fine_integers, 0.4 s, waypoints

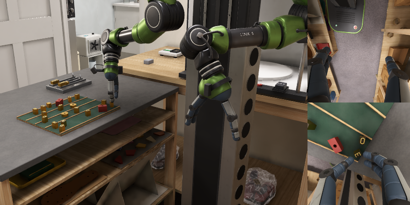R 95 -379 52, -5 -4 -100, -75 -66 6, 22, tips 0 -20 146, 12 18 146, -12 19 147. L 224 190 138, 0 0 -100, 0 100 0, 126, tips 0 75 145, 12 -74 147, -12 -74 147. Base. Camera 955 643 533, -69 -63 -36, -68 74 0
9503,-37903,5244,28129,-12633,-431,2192,0,-2020,14562,1152,1840,14634,-1151,1924,14680,22359,18992,13846,69,31404,-44,12610,0,7517,14543,1152,-7409,14653,-1152,-7409,14653,0,0,0

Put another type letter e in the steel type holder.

9486,-38070,3457,28077,-12845,-368,1189,0,-1520,14562,1152,1440,14634,-1151,1329,14681,22355,18967,13851,69,31404,-41,12610,0,7520,14542,1151,-7410,14652,-1152,-7410,14652,4,-25,7
